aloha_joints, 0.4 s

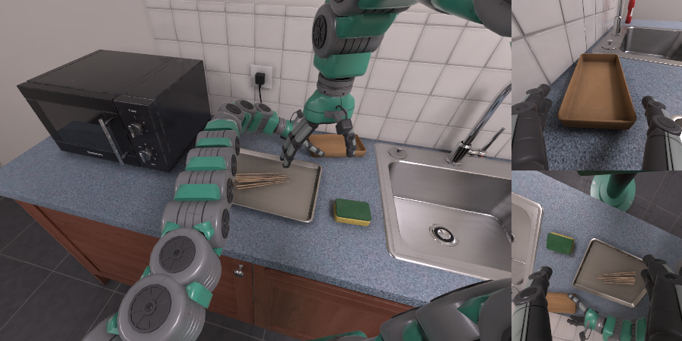R joints -3 -2 2 23 -4 31 -87, 413 -214 251, 0 0 -100, 0 100 0, 126, tips 0 -75 146, 12 74 147, -12 74 147. L joints -42 26 15 4 60 27 -4, 735 -360 43, -9 -90 -42, -99 12 -5, 126, tips 0 75 145, 12 -74 146, -12 -74 146. Camera 32 -13 587, 72 -12 -68, -16 -99 0
[-0.733, 0.459, 0.253, 0.067, 1.050, 0.466, -0.076, 1.00, 0.000, 0.075, 0.145, 0.012, -0.074, 0.146, -0.012, -0.074, 0.146, -0.048, -0.028, 0.035, 0.401, -0.069, 0.541, -1.521, 1.00, 0.000, -0.075, 0.146, 0.012, 0.074, 0.147, -0.012, 0.074, 0.147]

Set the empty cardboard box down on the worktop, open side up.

[-0.687, 0.419, 0.260, 0.075, 0.979, 0.492, -0.032, 1.00, 0.000, 0.075, 0.145, 0.012, -0.075, 0.146, -0.012, -0.074, 0.147, -0.048, -0.028, 0.035, 0.401, -0.069, 0.541, -1.521, 1.00, 0.000, -0.075, 0.146, 0.012, 0.074, 0.147, -0.012, 0.074, 0.147]
